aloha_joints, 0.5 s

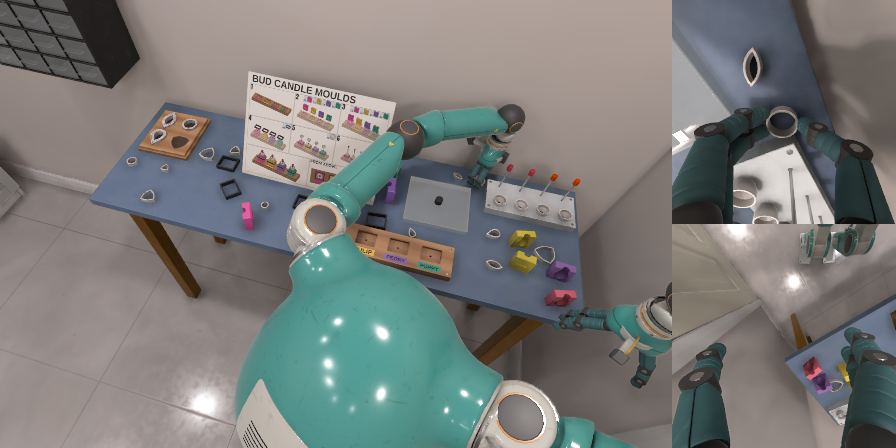R joints 130 103 -68 133 124 -101 -27, 333 -280 211, 0 0 -100, 0 100 0, 126, tips 0 -75 146, 12 74 147, -12 74 147. L joints 114 39 -81 43 -84 86 32, 687 168 19, 0 0 -100, 100 6 0, 28, tips 0 22 145, 12 -22 146, -12 -23 147. Torso joints 366. Base. Camera -181 -96 929, 39 39 -83, 74 -68 3
[1.997, 0.685, -1.413, 0.751, -1.467, 1.501, 0.563, 0.22, 0.000, 0.022, 0.145, 0.012, -0.022, 0.146, -0.012, -0.023, 0.147, 2.266, 1.805, -1.178, 2.326, 2.161, -1.757, -0.468, 1.00, 0.000, -0.075, 0.146, 0.012, 0.074, 0.147, -0.012, 0.074, 0.147, 0.366, 0.000, 0.000, 0.000]

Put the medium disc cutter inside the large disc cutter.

[2.106, 0.903, -1.372, 1.067, -1.419, 1.638, 0.700, 0.10, 0.000, 0.014, 0.143, 0.012, -0.016, 0.144, -0.012, -0.015, 0.145, 2.266, 1.804, -1.178, 2.327, 2.161, -1.757, -0.466, 1.00, 0.000, -0.075, 0.146, 0.012, 0.074, 0.147, -0.012, 0.074, 0.147, 0.366, 0.000, 0.000, 0.000]
